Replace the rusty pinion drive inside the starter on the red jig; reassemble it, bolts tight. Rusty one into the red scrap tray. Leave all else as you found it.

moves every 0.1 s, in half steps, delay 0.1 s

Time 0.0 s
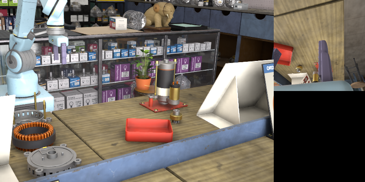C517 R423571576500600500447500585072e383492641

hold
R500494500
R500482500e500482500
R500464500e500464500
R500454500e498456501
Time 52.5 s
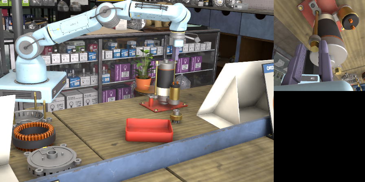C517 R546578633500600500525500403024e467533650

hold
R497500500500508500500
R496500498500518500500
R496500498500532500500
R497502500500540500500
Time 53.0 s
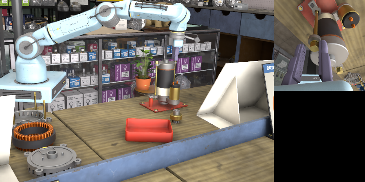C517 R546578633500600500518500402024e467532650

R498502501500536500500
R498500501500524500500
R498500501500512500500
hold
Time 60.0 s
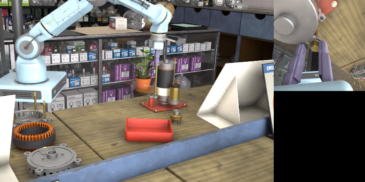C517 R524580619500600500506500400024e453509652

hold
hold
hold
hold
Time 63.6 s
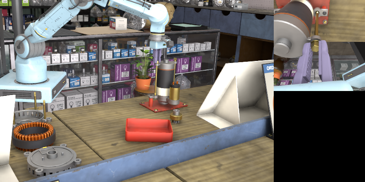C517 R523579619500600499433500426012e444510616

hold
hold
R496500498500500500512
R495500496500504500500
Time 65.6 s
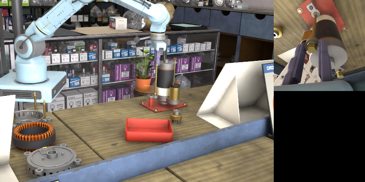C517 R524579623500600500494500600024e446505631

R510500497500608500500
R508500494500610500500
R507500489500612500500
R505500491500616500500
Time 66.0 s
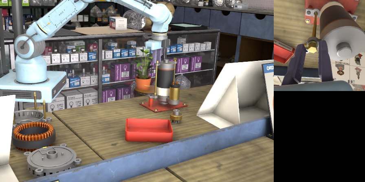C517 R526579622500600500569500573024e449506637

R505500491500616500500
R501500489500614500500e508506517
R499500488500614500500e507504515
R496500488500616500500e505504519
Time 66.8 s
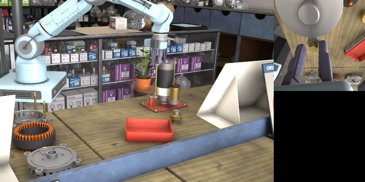C517 R526579619500600500568500427024e452508647

R490498497500614500500
R490500500500612500500
R488500501500604500500
R495500506499580498500
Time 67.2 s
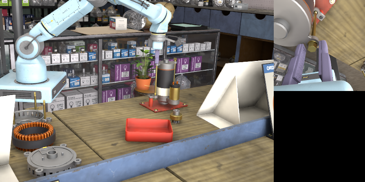C517 R523579618500600500479500402024e453509654

R500500510499552498500
R502500506500526500500
R501500502
hold
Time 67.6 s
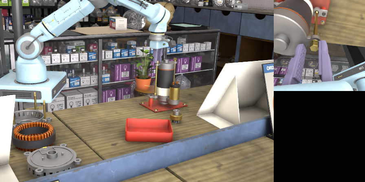C517 R523579619500600500440500420024e454511659

hold
hold
hold
R500500500500500500476
R501500502500498500500
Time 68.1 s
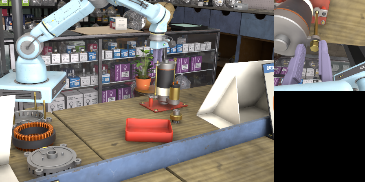C517 R523579619500600500440500420024e454511659

R501500502500484500500
R503500500500464500500
R502500499500436500500
R504500499500410500500
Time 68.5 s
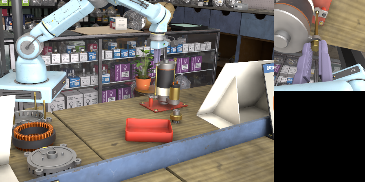C517 R523579619500600500456500410012e454510657

R504500499501394502500
R506500501501388502500
R504500502501386502500e491490462
R504500505501386502500
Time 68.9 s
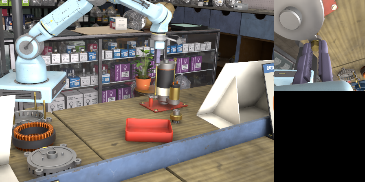C517 R525579619500600500534500406012e453508651

R504500505501384502500
R502502506501386502500
R501502507501388502500
R499502508501386502500
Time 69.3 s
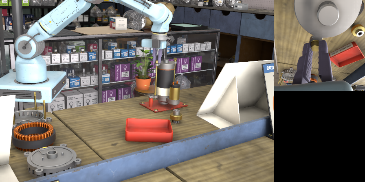C517 R526579620500600500589500455012e451507644

R499502508501386502500
R496502508501386502500
R496502508501384502500
R493502508501386502500
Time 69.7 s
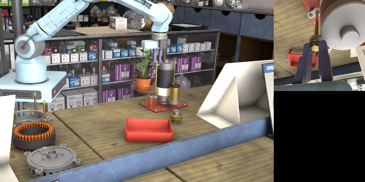C517 R526579621501600500593500538012e449506639

R492502506501390502500
R491502505501390502500
R491502505501390502500
R491502502501392502500
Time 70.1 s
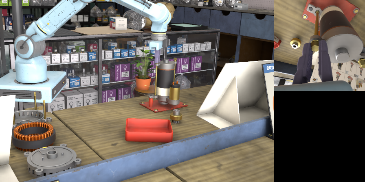C517 R525579622501600500532500595012e447505633

R491502502501394502500
R490502500501392502500e491504469
R492502499501390502500e490504467
R493502498501392502500
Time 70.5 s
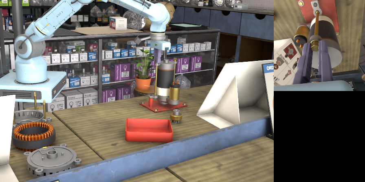C517 R524579622501600500453500588012e445505628

R493502498501392502500
R495502496500396500500
R496502495501396502500
R498502497501396502500
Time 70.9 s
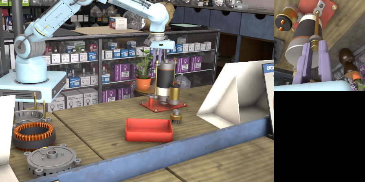C517 R523579621500600500402501517012e444506622

R499502496501398502500
R499502496501398502500
R500502497501406502500
R502502499501428502500
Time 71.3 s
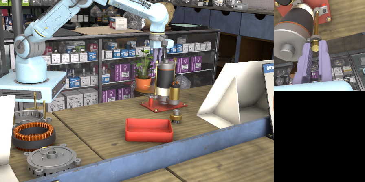C517 R523579619500600500417500445012e444508618

R500502500501454502500e499510486
R498502501500478500500
hold
R498502501501500502500
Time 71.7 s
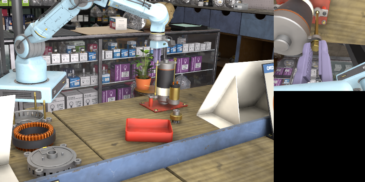C517 R523579619500600499437500423012e443510615

hold
hold
R497502500500500500512
R493502498500504500500
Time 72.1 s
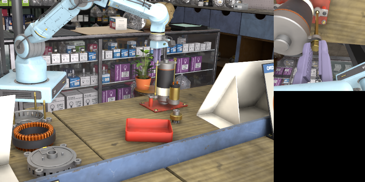C517 R523579619500600500437500422012e444510615

R493500498500518500500
R496500498500536500500
R495500504500562500500
R495500506500586500500
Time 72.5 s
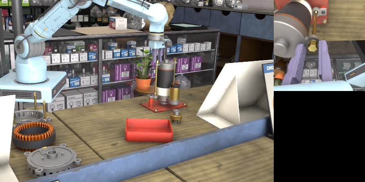C517 R522579619500600500423500436024e443509615

R496500508500600500500
R500500510500604500500
R500500510500604500500
R500498510500604500500
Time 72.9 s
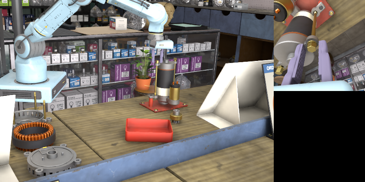C517 R521579620500600500400500495024e443506620

R505498509500604500500e504496522
R506500508500606500500e507498522
R508502507498606501500e508500524
R509500505498606501500
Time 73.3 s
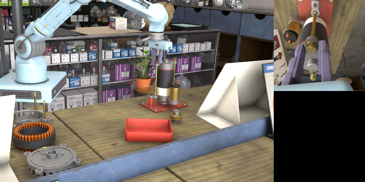C517 R522579623500600500433500575024e444505625

R510500503500610500500
R510500503500610500500
R510500500500608500500
R510502497498610501500
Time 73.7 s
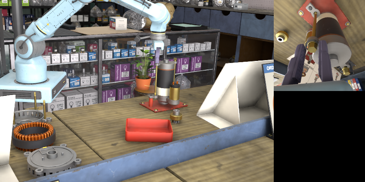C517 R524579623500600500509500600024e446505631

R509500495498610501500
R508500494499610498500
R507500489499612498500
R506500488500614500500
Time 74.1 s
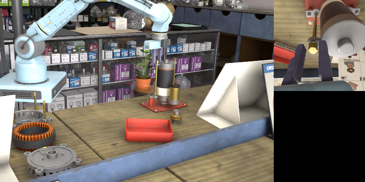C517 R526579623500600500574500568024e449506637

R503500490500614500500
R500500490500614500500
R499500488500612500500
R497500490500612500500e505502516
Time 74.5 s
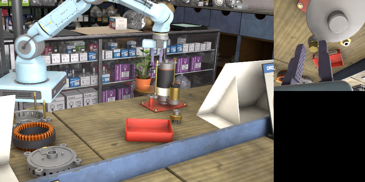C517 R527579620500600500597500477024e451508642

R494500492500614500500
R491500492500614500500
R491500495499614498500
R489500496499614498500
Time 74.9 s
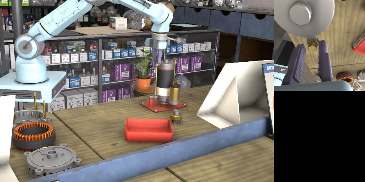C517 R526579618500600500555500416024e452508647

R489500499500614500500
R488500501500612500500
R491500505500604500500
R496498508499578498500
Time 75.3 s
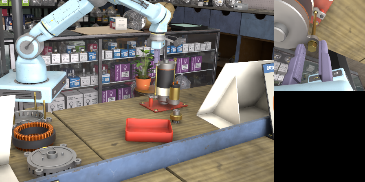C517 R523579618500600500474500404024e453509654

R501500507500548500500
R502500506500524500500
hold
hold
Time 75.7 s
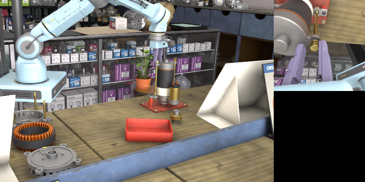C517 R523579619500600500436500423024e454510659

hold
R500500500500500500476
R503500500500496500500
R503500500500484500500
R502500499500464500500
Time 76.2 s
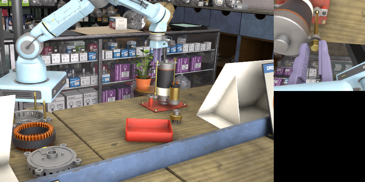C517 R523579619500600500437500422013e454510659

R503500498500434500500
R504502499500408500500
R504502499500394500500
R506502501501388502500
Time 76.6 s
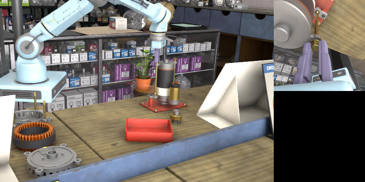C517 R524579619500600500479500402012e453509655

R504502502501386502500e492494461
R505502504501386502500
R504502505501384502500
R502502506501386502500
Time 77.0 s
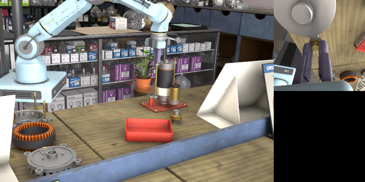C517 R525579619500600500551500414012e451507647

R501502507501384502500
R501502507501384502500
R499502508501388502500
R496502508501390502500
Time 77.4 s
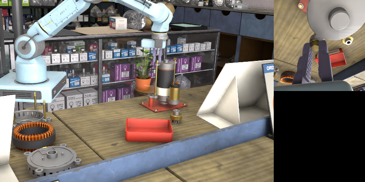C517 R526579620500600500600500494012e450507641

R496502508500392500500
R495502506500392500500
R492502506500390503500
R492502506500392503500
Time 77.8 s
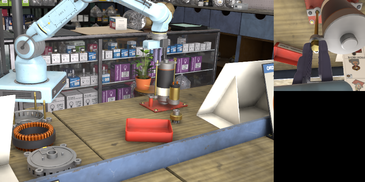C517 R525579621501600500572499570012e448506636

R491502505501390502500
R492502503501390502500
R491502502501392502500e491500469
R491502502501394502500e490502467
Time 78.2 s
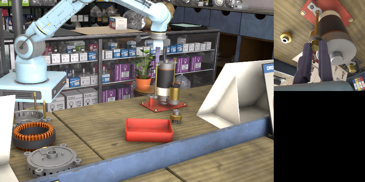C517 R524578622500600500497500600012e446505631

R492502499501394502500
R493502498501394502500
R493502498501396502500
R495502496501396502500
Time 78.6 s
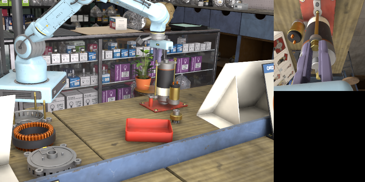C517 R523578621500600500426500567012e445506625

R495502496501398502500
R498502497501396502500
R499502496501396502500
R500502497501398502500
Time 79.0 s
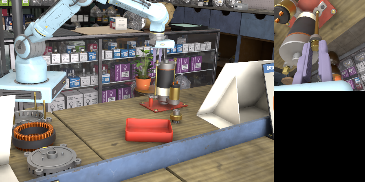C517 R523578620500600500400500494012e444507620

R500502497501398502500
R502502499501420502500
R500502500501446502500
R501502502501472502500
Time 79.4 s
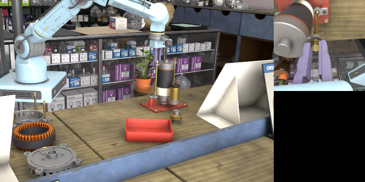C517 R523578619500600500428500431012e444509616

R500502503501490502500
hold
hold
R497502500500500500512
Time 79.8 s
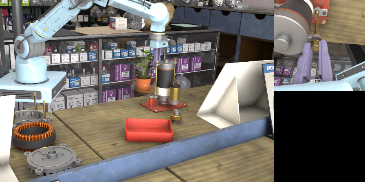C517 R523578619500600500437500422012e444510616

R495502496500504500500
R494502495500518500500
R495500496500536500500e496498495
R495500504500562500500
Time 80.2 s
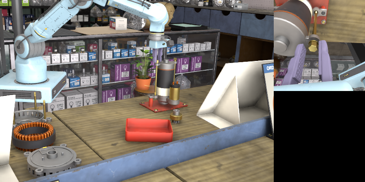C517 R522579619500600500433500426024e443509616

R495500506500588500500
R497500510500600500500
R497500510500602500500
R500500510500602500500
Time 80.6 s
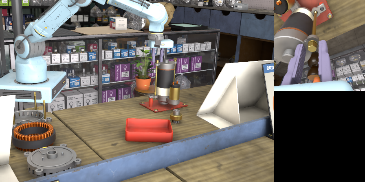C517 R521579620500600500401500485024e443507618

R502500509500600500500
R505500509500602500500
R506500508499606498500
R506500508497604500500
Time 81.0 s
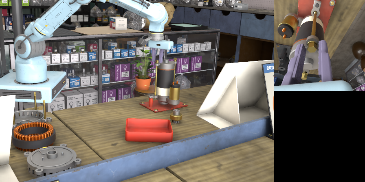C517 R522579622500600500419500558024e444505624

R506500505498608501500
R511500504500610500500
R511500501500608500500e512506519
R510500500500608500500
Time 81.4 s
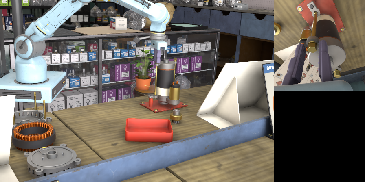C517 R524579623500600500487500599024e446505630

R509500498500608500500
R509500495500610500500
R509500493500612500500
R508500491500612500500
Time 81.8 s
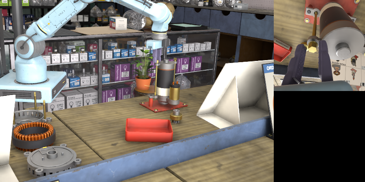C517 R526579623500600500564500577024e448506635

R505500491498614501500
R503500490498616501500
R500500490500614500500
R499500488499614498500
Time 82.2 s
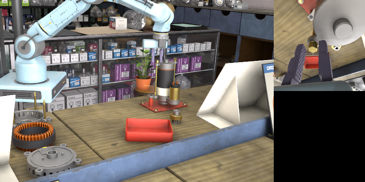C517 R527579621500600500600500502024e451508640

R496500488499616498500
R493500491500616500500e503500518
R491500492500616500500
R491500492500616500500
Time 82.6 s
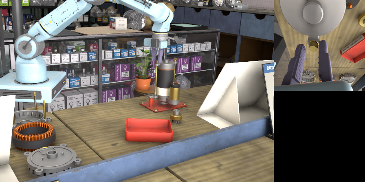C517 R526578618500600500566500425024e452508645

R490500497499616498500
R489500499499616498500
R488500501499612498500
R490500503500602500500
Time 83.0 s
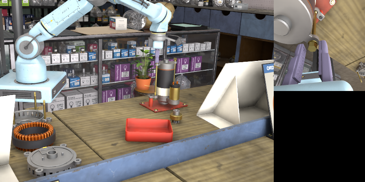C517 R524579618500600500485500401024e453509652

R496498505500578500500
R502500509500552500500
R502502506500526500500
R501500502
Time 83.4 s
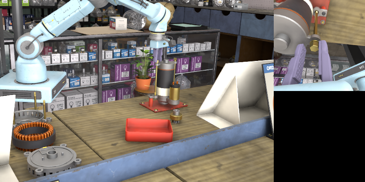C517 R523579619500600500438500422024e454510658

hold
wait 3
R500500500500500500476
hold
R500500503
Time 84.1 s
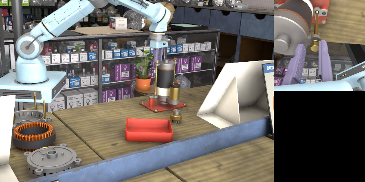C517 R523579619500600500437500422024e454510658

hold
hold
hold
R500500500500492500500
